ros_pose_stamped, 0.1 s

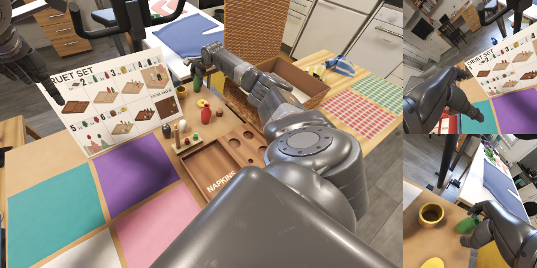R 585 -588 63, 0 0 -100, 94 -35 0, 59, tips 15 11 125, 24 86 126, 6 85 125, -10 40 65, -22 39 59. L 532 -53 344, -1 0 -100, -100 0 1, 96, tips 15 12 123, 21 -106 124, 4 -106 125, -13 -107 122, -28 -104 102. Base. Head -46 52. Camera 67 -58 610, 40 -44 -80, -72 -70 3
right_pose: {position: {x: 0.5850, y: -0.5876, z: 0.0631}, orientation: {x: 0.822, y: 0.569, z: 0.000, w: 0.000}}
right_gripper: {position: 0.0587}
right_thumb: {thumb_x: 0.0152, thumb_y: 0.0114, thumb_z: 0.1246}
right_index: {index_x: 0.0237, index_y: 0.0857, index_z: 0.1256}
right_middle: {middle_x: 0.0062, middle_y: 0.0846, middle_z: 0.1254}
right_ring: {ring_x: -0.0098, ring_y: 0.0401, ring_z: 0.0649}
right_little: {little_x: -0.0216, little_y: 0.0390, little_z: 0.0587}
left_pose: {position: {x: 0.5324, y: -0.0529, z: 0.3440}, orientation: {x: 0.707, y: -0.707, z: -0.003, w: 0.001}}
left_gripper: {position: 0.0960}
left_thumb: {thumb_x: 0.0151, thumb_y: 0.0120, thumb_z: 0.1231}
left_index: {index_x: 0.0211, index_y: -0.1057, index_z: 0.1242}
left_middle: {middle_x: 0.0040, middle_y: -0.1062, middle_z: 0.1253}
left_ring: {ring_x: -0.0125, ring_y: -0.1069, ring_z: 0.1216}
left_little: {little_x: -0.0281, little_y: -0.1044, little_z: 0.1022}
base: {forward: 0.0000, left: 0.0000, turn_left: 0.000}
head: {pan: -0.801, tilt: 0.899}

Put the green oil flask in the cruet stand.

right_pose: {position: {x: 0.5842, y: -0.5879, z: 0.0541}, orientation: {x: 0.823, y: 0.569, z: 0.000, w: 0.001}}
right_gripper: {position: 0.0551}
right_thumb: {thumb_x: 0.0153, thumb_y: 0.0148, thumb_z: 0.1245}
right_index: {index_x: 0.0237, index_y: 0.0817, index_z: 0.1256}
right_middle: {middle_x: 0.0062, middle_y: 0.0812, middle_z: 0.1253}
right_ring: {ring_x: -0.0098, ring_y: 0.0401, ring_z: 0.0655}
right_little: {little_x: -0.0205, little_y: 0.0389, little_z: 0.0599}
left_pose: {position: {x: 0.5324, y: -0.0527, z: 0.3440}, orientation: {x: 0.707, y: -0.707, z: -0.003, w: 0.001}}
base: {forward: -0.0002, left: 0.0001, turn_left: 0.000}
